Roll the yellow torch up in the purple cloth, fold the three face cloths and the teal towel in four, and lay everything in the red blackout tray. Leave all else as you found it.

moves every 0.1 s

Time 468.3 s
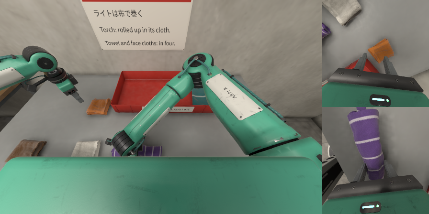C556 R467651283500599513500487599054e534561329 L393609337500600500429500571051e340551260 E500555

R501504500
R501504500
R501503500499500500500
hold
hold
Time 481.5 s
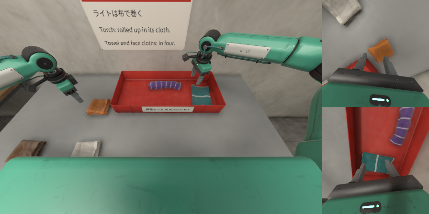C556 R552606371500600507471493595061e625541309 L393609337500600500429500571051e340551260 E500555

R541491472498493500500
R542494472498493499500
R542496472498492499500
R541498472498492500500
R541499473498493500500e527502463
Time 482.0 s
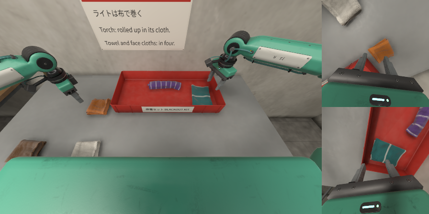C556 R573604356500600504458496591061e642543291 L393609337500600500429500571051e340551260 E500555

R542500473498493500500
R541499473498493499500
R541500473498493499500
R538499475499493500500
R534499477499494500500
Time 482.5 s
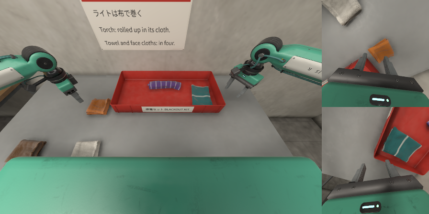C556 R592604344500600501448499585061e654546270 L393609337500600500429500571051e339551260 E500555

R526499482499496500500
R519499487499497499500
R510499493
hold
hold
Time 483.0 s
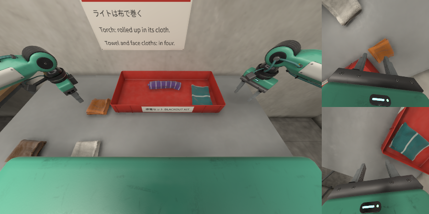C556 R603604337500600500443500582061e657548261 L393609337500600500429500571051e339551260 E500555

hold
hold
hold
R499499499
hold
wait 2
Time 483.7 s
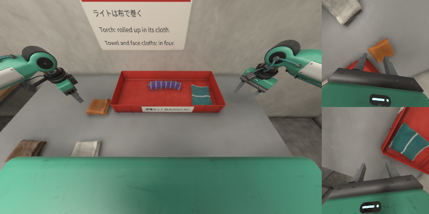C556 R603603337500600500443500582061e657548261 L393609337500600500429500571051e339551260 E500555

L498506507499500499505
L495513516
L492521526498500498500
L490526532498500497500
L489528535497500497500
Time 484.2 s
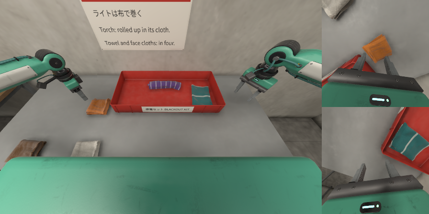C556 R602603337500600500443500582061e657548261 L389618349503600497429505571056e342552268 E500555

L489528535497500498500
L490529534498500498500e515505533
L491530532498500497500e515506531
L492531526e515509528
L493532519499500498500e513511523
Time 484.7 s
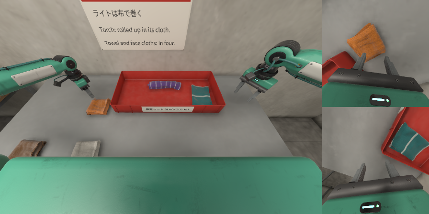C556 R602604337500600500443500582061e657548261 L385635365508599492430511570056e349555283 E500555

L495526512499500498500e510511516
L497519506
L499509502
hold
hold
L500499499
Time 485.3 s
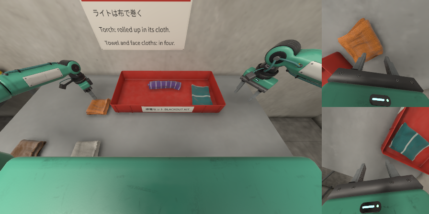C556 R602603337500600500443500582061e657548261 L383642368509599491430513570056e352558288 E500555

hold
hold
hold
L499500499
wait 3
L499510498
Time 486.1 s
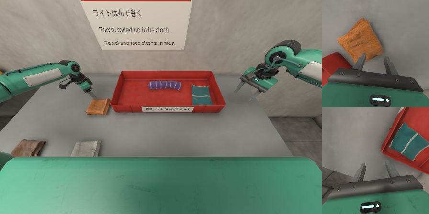C556 R602603337500600500443500582061e657548261 L383642368509599491430513570056e352559288 E500555

L498521497
L498527497
L500524498
L500517498
L500509499
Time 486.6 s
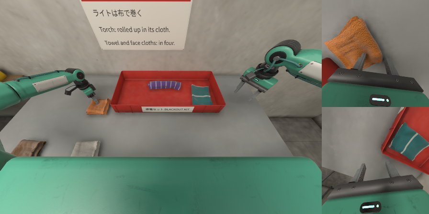C556 R602603337500600500443500582061e657548261 L382654367509599491430513570056e353563289 E500555

L500505499
L500505499
hold
hold
hold
L500502499500500500497
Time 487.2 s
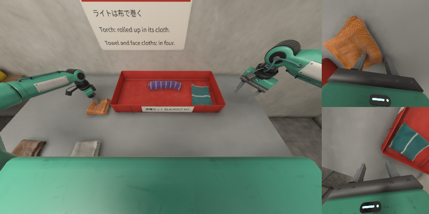C556 R602603337500600500443500582061e657548261 L382655368510599491430513570056e353564290 E500555

hold
L499502499501500501497
hold
L499502499500499501497
hold
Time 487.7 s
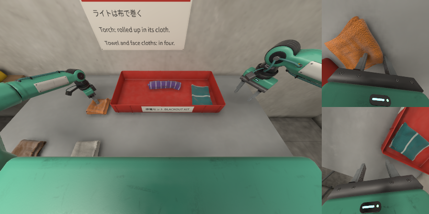C556 R602603337500600500443500582061e657548261 L383655367510599491430513570048e353564290 E500555

L499502499501500500497
hold
L499503499501500501497
hold
L499502499500500501497
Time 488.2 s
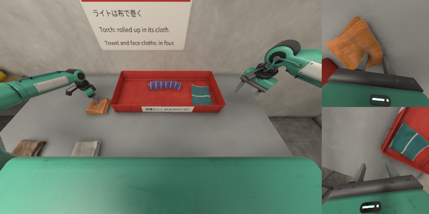C555 R602603337500600500443500582061e657548262 L383655367510599491430513570042e353564290 E500555

hold
L498503499500500500497
hold
L499503499501500501497
hold
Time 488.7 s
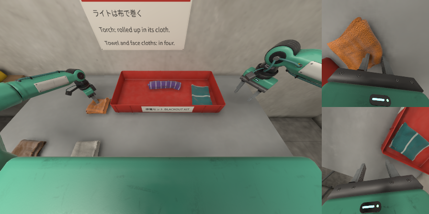C556 R602603337500600500443500582061e657548262 L383654367510599490430514570035e353564290 E500555

L498503499501500501497
hold
L498503499500500501497
hold
L498503499500500500497
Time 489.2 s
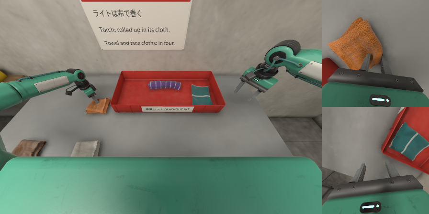C556 R602603337500600500443500582061e656548262 L383654368509599490430513570030e353564290 E500555

Le502498503
L498503499501500501497
hold
L498503499501500501497
hold
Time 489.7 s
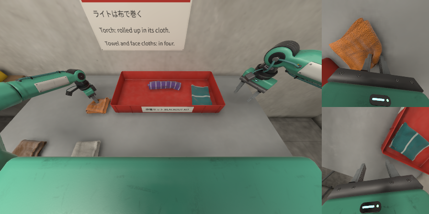C555 R602604337500600500443500582061e656548262 L383655368510599491430513570023e353564290 E500555

L498503499500500500497
hold
L499504499500500501497
hold
hold
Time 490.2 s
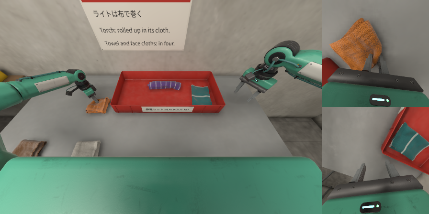C555 R602604338500600500443500582061e657548262 L383655368510599490430514570019e353564290 E500555

L498503499501500500497
hold
L498504499
L498504499500500501500
hold
hold
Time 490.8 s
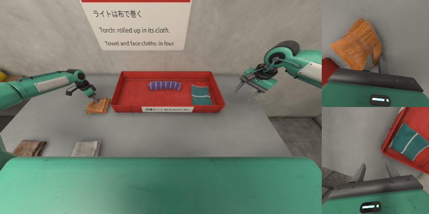C555 R602604338500600500443500582061e656548262 L383655368510599490430514570017e353564290 E500555

L499503499501500501495
L499502499
L498502499500500500495
L498502499500500500500
L498503499500500501497
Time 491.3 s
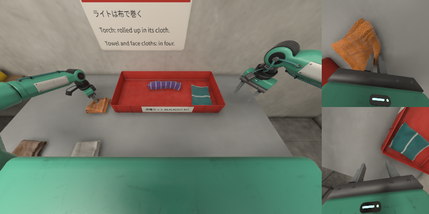C556 R602604337500600500443500582061e657548261 L383655367510599490430514570011e353564290 E500555

hold
L499502499501500500497
L499502499501500500500
L498503499500500501497
L498503500500500501500
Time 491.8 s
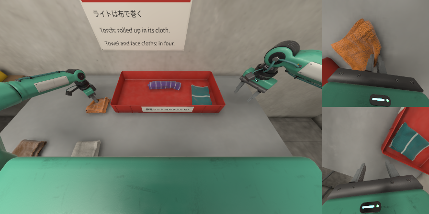C555 R602604337500600500443500582061e657548262 L383655367509599490430513570010e353564290 E500555

hold
L499501499
L500495498
L500488497501500501500
L502478495502500501500
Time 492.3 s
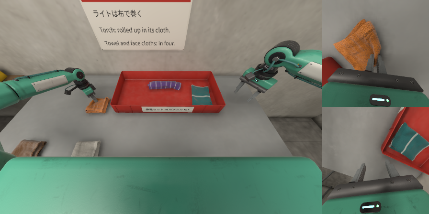C556 R603604337500600500443500582061e657548261 L383651366509599491429512570010e353563289 E500555

L504470494502500502500
L507467492
L508468491501500501500
L509470490502500501500e495488493
L509470490502500502500e495487492
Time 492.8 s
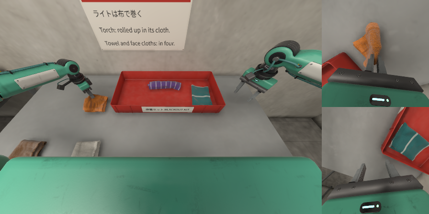C556 R603604337500600500443500582061e657548261 L387635363506600495429508570010e349557283 E500555

L510470489
L510470489501500501500
L510470490501500501500
L509469490501500502500
L508469491501500502500
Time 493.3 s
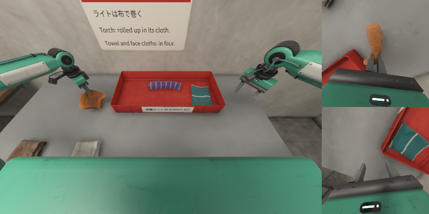C556 R603604337500600500443500582061e657548261 L392620358503600497429505570010e346552278 E500555

L507469492502500501500
L507468492502500501500e500489498
L506468492
L506470493501500502500
L505474494
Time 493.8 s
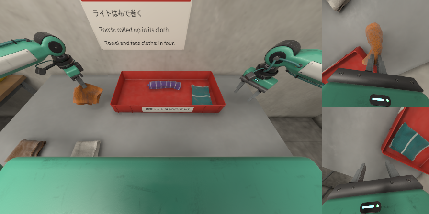C556 R602603337500600500443500582061e657548261 L395603354501600499429501570010e345547276 E500555

L504480495
L503485496501500501500
L502492497
hold
hold
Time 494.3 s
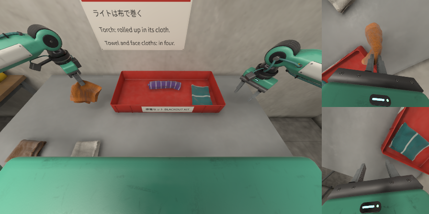C556 R602603337500600500443500582061e657548261 L396598353500600500429500570010e345546275 E500555

hold
hold
hold
hold
hold
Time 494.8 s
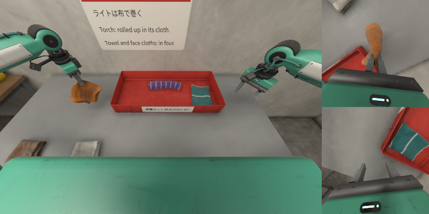C556 R602603337500600500443500582061e657548261 L396599353500600500429500570010e345546275 E500555

hold
hold
hold
hold
hold
hold
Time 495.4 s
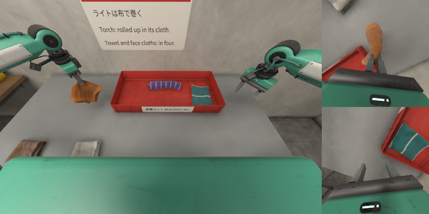C556 R602603337500600500443500582061e657548261 L396599353500600500429500570010e345546275 E500555

L504491501
L509482502
L516474504
L522471505500501500500
L530474506e514484522
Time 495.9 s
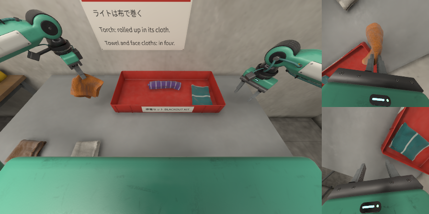C556 R603603337500600500443500582061e657548261 L404588355500600500429500571010e348543280 E500555

L535481506500501500500
L538488505
L539493505500502500500
L540496505
L540496505501502500500
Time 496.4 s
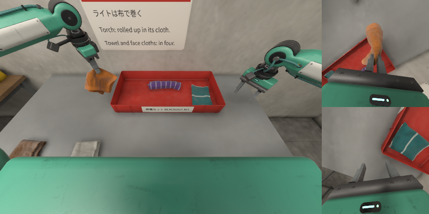C556 R602604337500600500443500582061e657548261 L424584359500600500431500572010e357537292 E500555

L540497504501502500500e522492525
L540498503500502500500e523493525
L540499503e525493525
L540500503500502499500e525496524
L540502502e526496523
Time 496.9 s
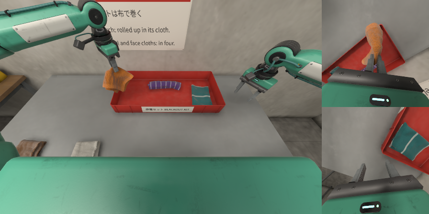C556 R602604337500600500443500582061e657548261 L445583361500600499433500574010e369534305 E500555

L540503501500502499500
L540504500
L540504500499501499500
L540504500499501498500
L539505500e529499518
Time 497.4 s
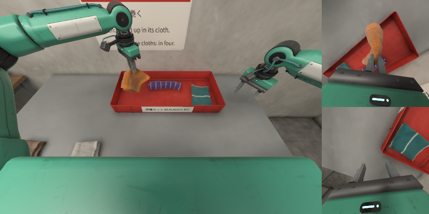C556 R602604337500600500443500582061e656548261 L467586361502600498435503576010e383533316 E500555

L539505500500502499500
L539504499500502499500
L540505499499502499500
R499499499 L539504500
L539504500500501499500e534502514
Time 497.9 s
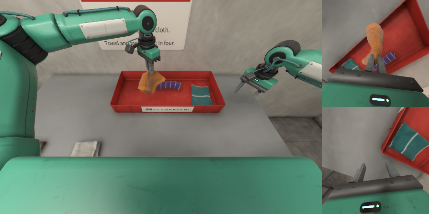C556 R602604337500600500443500582061e656548261 L488589362502600496436504577010e400534325 E500555

L539504500500502498500e533502512
L539506499499502498500e534504511
L539507499499502498500e537506511
L539508499e536506509
L539510499499502498500e536508508
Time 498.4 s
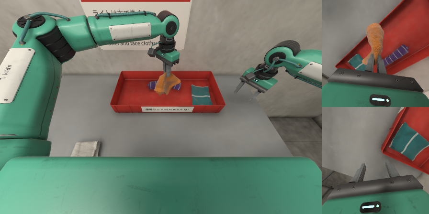C556 R602604337500600500443500582061e656548261 L509593362505600495438507578010e418535330 E500555

L537513498498502498500
L536514498498502498500
L536515498499502498500
L536515498499502498500
L534514498499502498500
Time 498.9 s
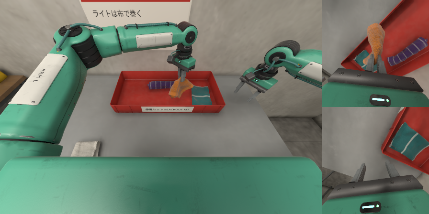C556 R602604337500600500443500582061e656548261 L527600361507599491441511580010e436542333 E500555

L530512498499502498500e531510500
L522509498
L515506498499501499500
L508503498
hold
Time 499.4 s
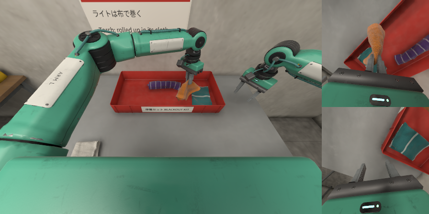C556 R602604337500600500443500582061e656548261 L538605361508599489443513581010e446545333 E500555

hold
L498499498500501499500
hold
L499499499
hold
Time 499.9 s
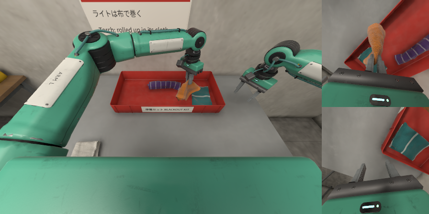C556 R602604337500600500443500582061e656548261 L538605361509599489443514581010e446546333 E500555

hold
hold
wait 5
L502501495500499500500
L506504491499498499500
L509509488499497499500
